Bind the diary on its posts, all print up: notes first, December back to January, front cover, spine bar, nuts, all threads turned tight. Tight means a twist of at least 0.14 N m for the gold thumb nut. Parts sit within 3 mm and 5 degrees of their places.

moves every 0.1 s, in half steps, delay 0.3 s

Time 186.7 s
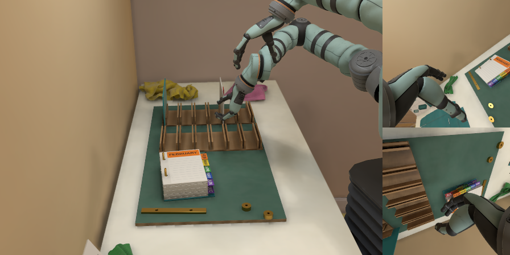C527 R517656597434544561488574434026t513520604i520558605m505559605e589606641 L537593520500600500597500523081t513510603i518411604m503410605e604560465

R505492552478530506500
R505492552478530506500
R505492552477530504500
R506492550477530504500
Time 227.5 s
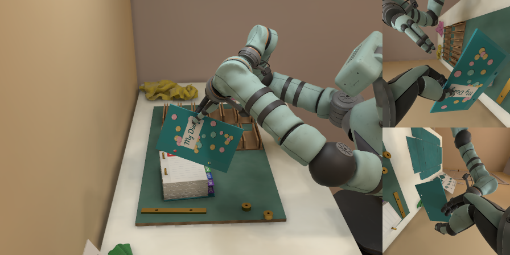C527 R517625549429570491501488401026t512519605i520558605m506559605e556644628 L499631521437577501488492401000t513466604i521456606m506456604e569624451

R444512579479514477500 L505526530475518518500
R442512574479514477500 L504526532474518517500
R446512569480514479500 L504526532474518517500
R455510559483512482500 L506528533475518518500
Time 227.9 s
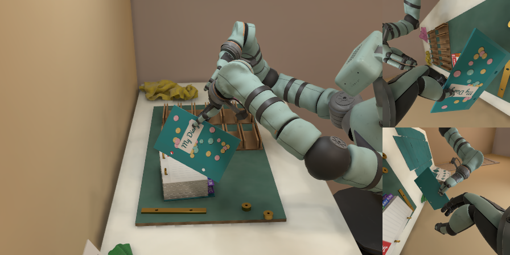C527 R507627569442580486486473405026t512519605i520558605m506559605e563649639 L499637528427568496478471407000t513466604i520456606m505456605e567624456

R469506539490508487500 L507526531475518518500
R481502520494506493500 L505524530475518518500
R493498506 L504526532475516518500
L504526532474516517500
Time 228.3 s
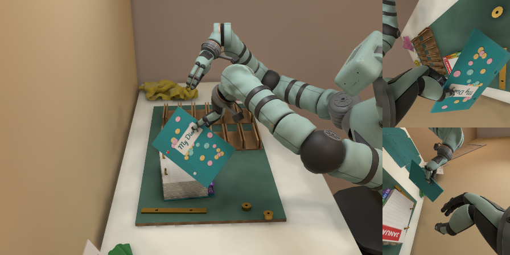C527 R495631584454586478472462412026t512519605i520558605m506559605e565652641 L499644536418557495471450419000t513466604i520456606m505456605e566623462

L504526532474518517500
R503496499500500500500 L504524534475518518500
L504526532475518518500
R503496497 L504526532474518517500
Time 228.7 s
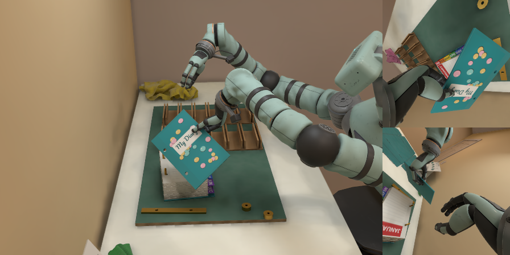C527 R493632587457587476469461413026t512519605i520558605m506559605e564652640 L499650543410544496469431434000t513466604i520456606m505456605e566623469

L504526532474518517500
L505524530475518518500
L505526530475518518500
L504528527475518518500
